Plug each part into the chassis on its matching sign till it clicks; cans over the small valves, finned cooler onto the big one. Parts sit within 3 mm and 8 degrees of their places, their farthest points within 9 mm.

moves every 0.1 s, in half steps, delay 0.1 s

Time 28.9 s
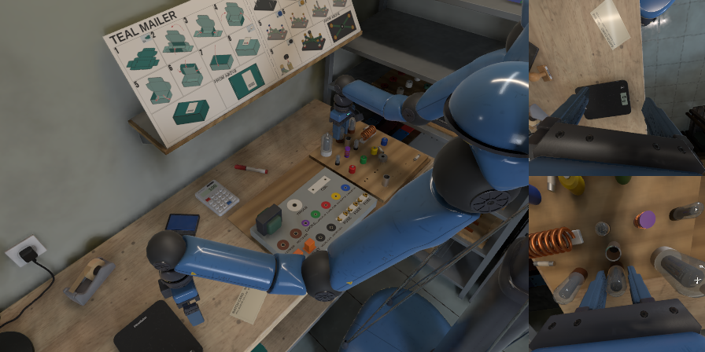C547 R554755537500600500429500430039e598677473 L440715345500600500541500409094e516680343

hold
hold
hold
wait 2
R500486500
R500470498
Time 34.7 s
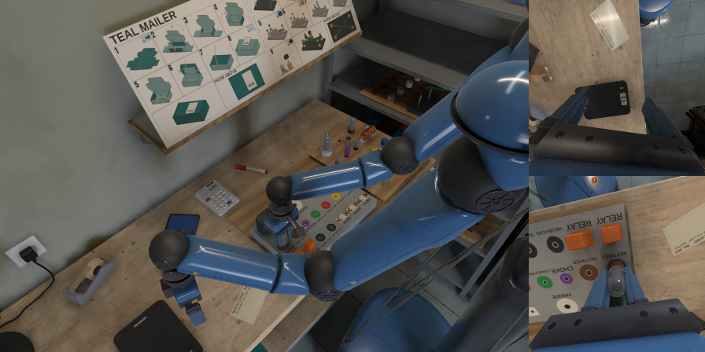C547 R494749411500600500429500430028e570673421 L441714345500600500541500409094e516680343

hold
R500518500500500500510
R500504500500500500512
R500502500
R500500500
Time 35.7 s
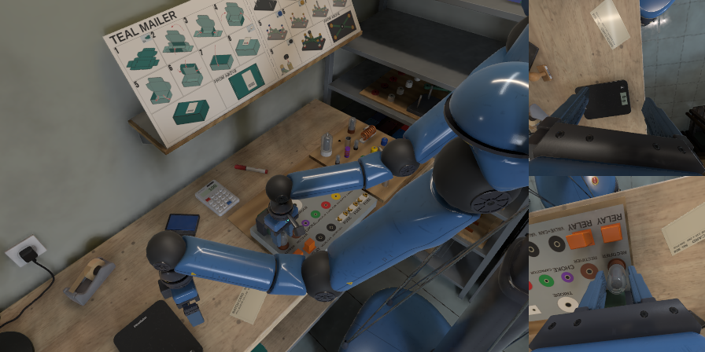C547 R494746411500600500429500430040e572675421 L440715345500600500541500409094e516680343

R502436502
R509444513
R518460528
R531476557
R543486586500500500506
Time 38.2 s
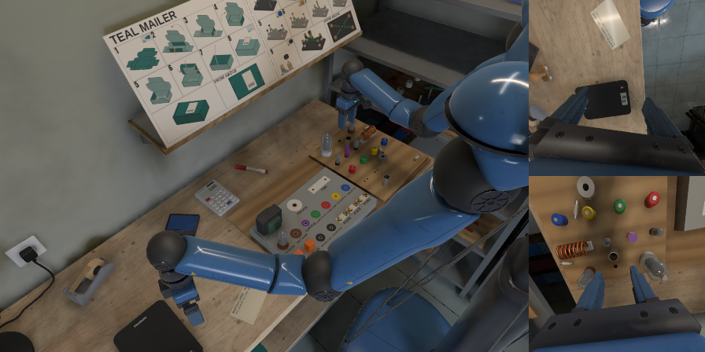C547 R561737536500600499429499430046e603681469 L440715345500600500541500409094e516680343

R540514578
R529514559
R517514536
R508512519
R503506508
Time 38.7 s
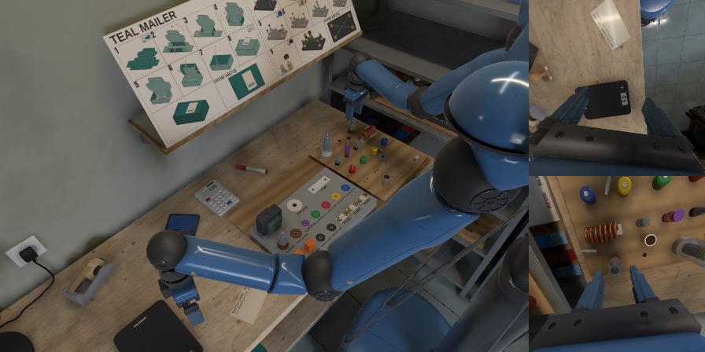C547 R568741550500600499429499430046e603675479 L440715345500600500541500409094e516680343

hold
hold
hold
hold
R500512500
R500526500
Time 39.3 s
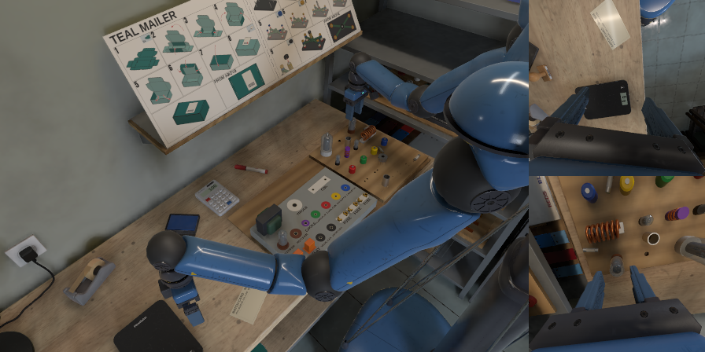C547 R568743550500600500429500430046e603675479 L440715345500600500541500409094e516680343

R500534500
R500536500
R500536500
R500534500500500500492
R500526498
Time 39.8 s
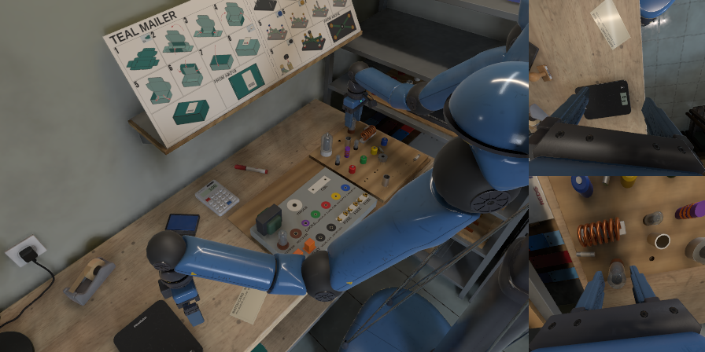C547 R568753550500600500429500430046e602673482 L440715345500600500541500409094e516680343

R500516500
R500508500
hold
hold
R500498500500500500462
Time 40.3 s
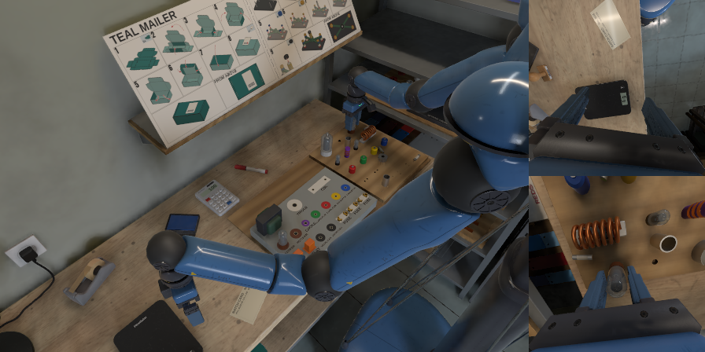C547 R568755550500600500429500430038e602672482 L440715345500600500541500409094e516680343

hold
hold
hold
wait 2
R500486500
R500470500
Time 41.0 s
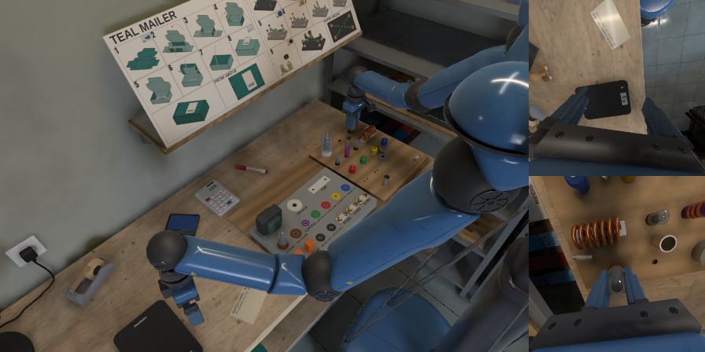C547 R568755550500600500429500430028e602672482 L440715345500600500541500409094e516680343

R500456498
R501446494
R496446478
R490454457
R484464430
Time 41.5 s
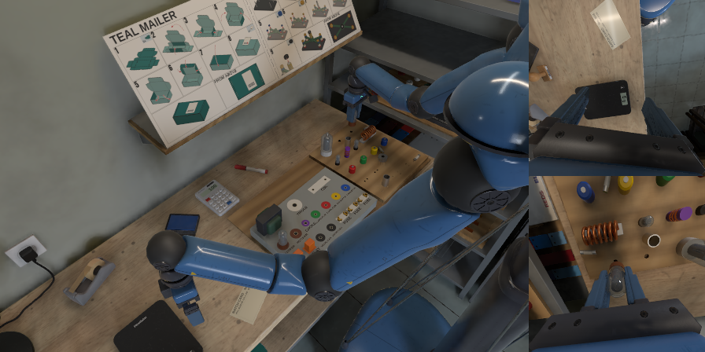C547 R567742547500600500429500430028e604678475 L440715345500600500541500409094e516680343

R478468408
R473476393
R469482385
R466488381
R464492381
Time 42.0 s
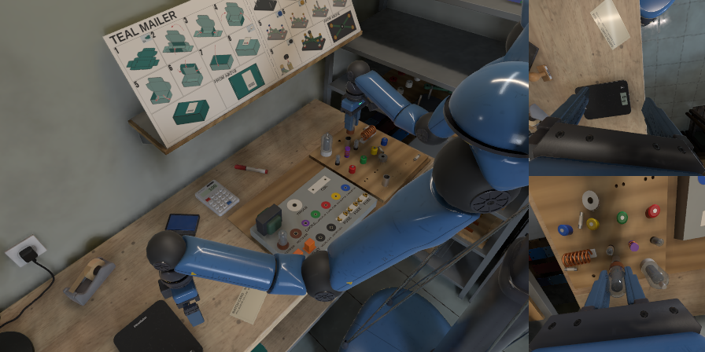C547 R560735520500600500429500430028e608688455 L440715345500600500541500409094e516680343

R462494380
R458496382
R454500384
R451502386
R447502387
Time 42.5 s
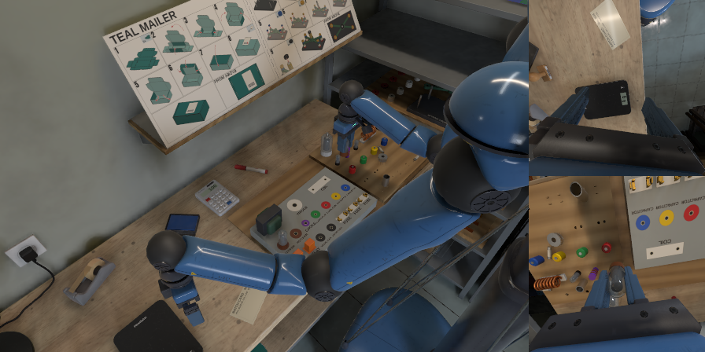C547 R549733488500600500429500430028e611692440 L440715345500600500541500409094e516680343

R443504389
R439506391
R437508392
R433510394
R430510396
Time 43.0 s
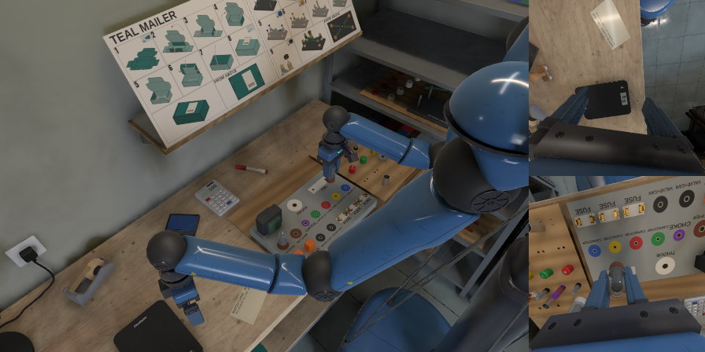C547 R533735458501600500429501430028e606692435 L440715345500600500541500409094e516680343

R428510398
R426512399
R428516404
R433518412
R444518429
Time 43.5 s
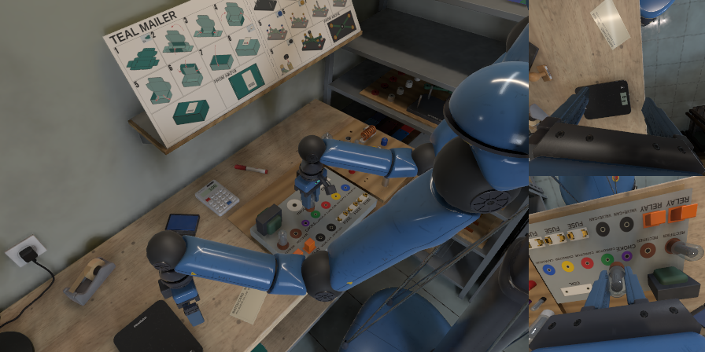C547 R513738432501600500429501430028e591687429 L440715345500600500541500409094e516680343

R458516446
R473516466
R486514481
hold
hold
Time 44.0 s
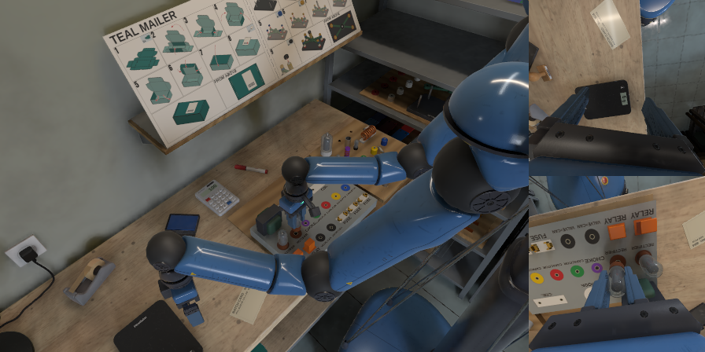C547 R505742421500600500429500430028e585683426 L440715345500600500541500409094e516680343

hold
R500500500
hold
hold
hold
R502508500
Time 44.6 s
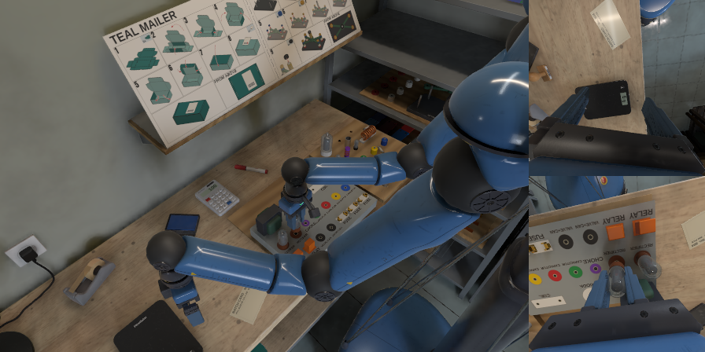C547 R505743421500600500429500430028e585683426 L440715345500600500541500409094e516680343

R502516500
R500516500
R500514500
R500514500
R500514500
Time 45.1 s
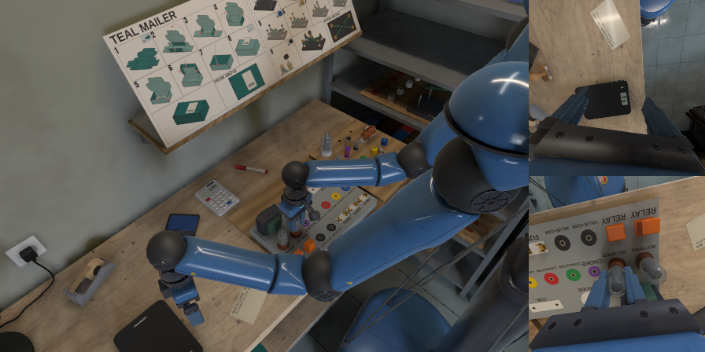C547 R505747421500600500429500430028e584683426 L440715345500600500541500409094e516680343

R500514500
R502516500
R500518500
R500522500
R502528500
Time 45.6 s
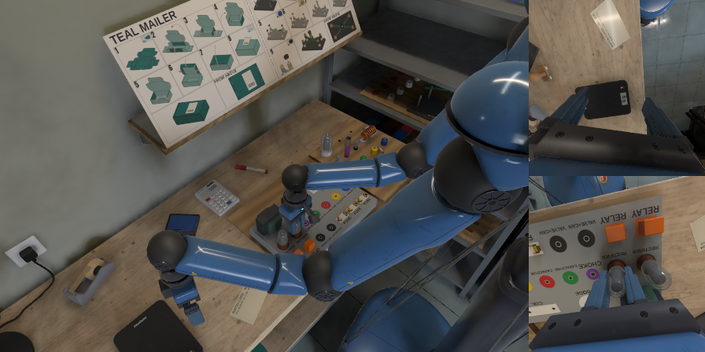C547 R505749421500600500429500430028e583683426 L440715345500600500541500409094e516680343

R502530500
R500530500
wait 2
R500516500500500500510
R500504500500500500513
R500500500
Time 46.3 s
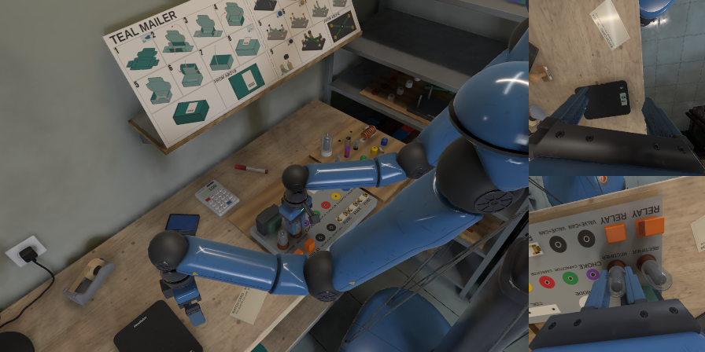C547 R505749421500600500429500430028e584683426 L440715345500600500541500409094e516680343

hold
hold
R502496498
R502484500
R502468500
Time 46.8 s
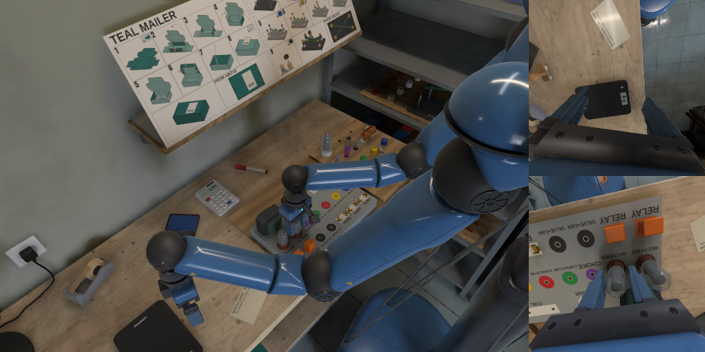C547 R505748421500600500429500430041e584683426 L440715345500600500541500409094e516680343

R500448500
R502434502
R509440517
R519460536500500500492
R535480565
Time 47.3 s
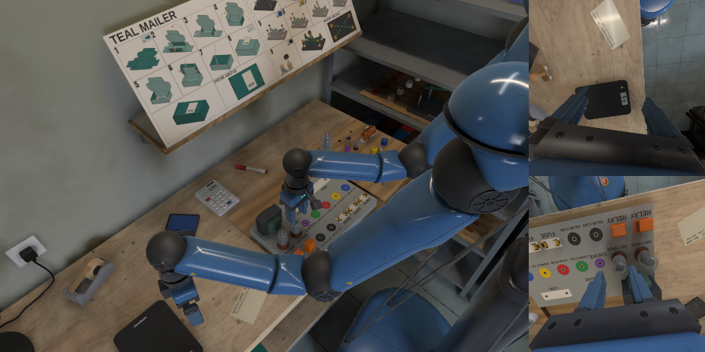C547 R507734425500600500429499430041e587684427 L439715345500600500541500409094e516680343

R549494590
R555504607
R559508611
R559512611502500498500
R559514609
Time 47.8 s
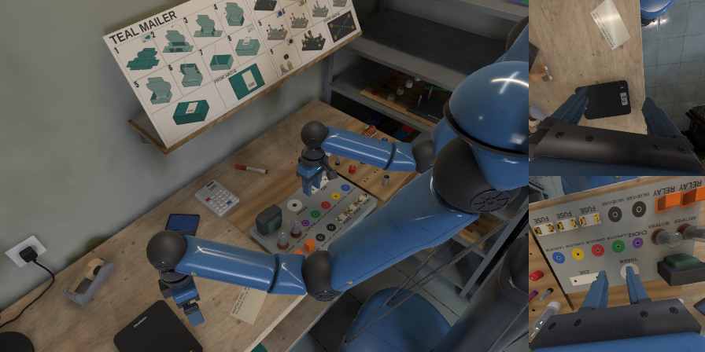C547 R522734453500600499429499430033e599689435 L440715345500600500541500409094e516680343

R559516609
R557518611
R557520611
R557522609
R555526605
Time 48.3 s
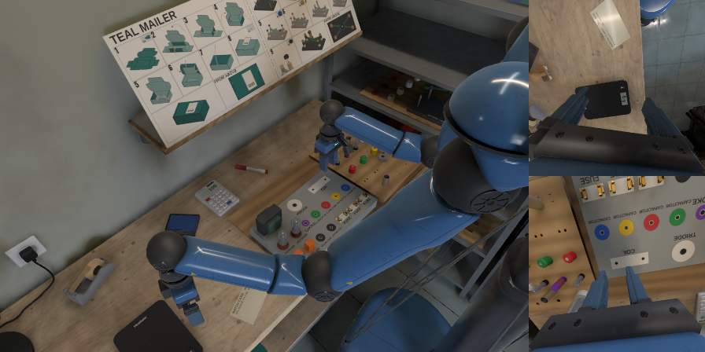C547 R538740483500600499429500430033e606691442 L440715345500600500541500409094e516680343

R550528597
R539526580
R531524561
R519522538
R508518519
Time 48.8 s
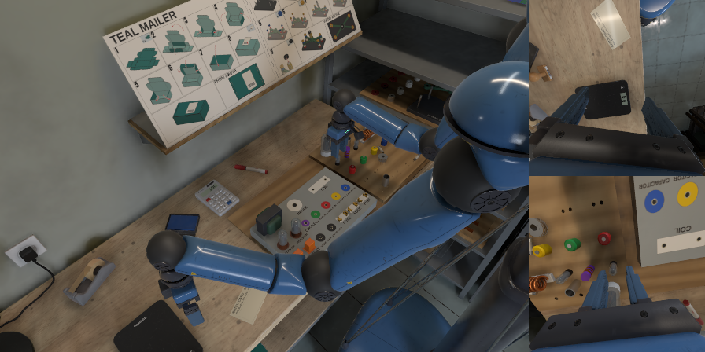C547 R548747503500600500429500430033e607690449 L440715345500600500541500409094e516680343

hold
R500502500
hold
hold
hold
R500514502
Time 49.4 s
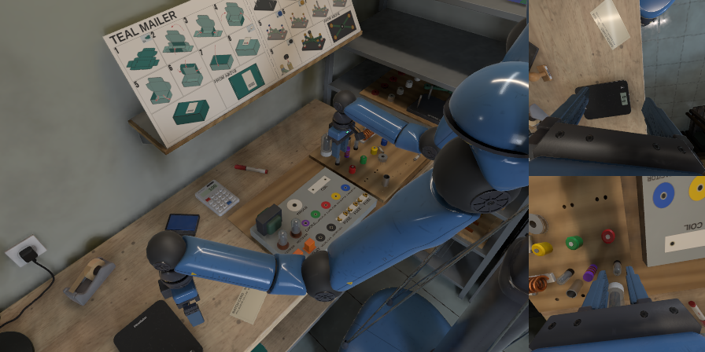C547 R549748504500600500429500430033e607690449 L440715345500600500541500409094e516680343

R498530502
R498538502
R498540500500500500493
R500534500
R500522500
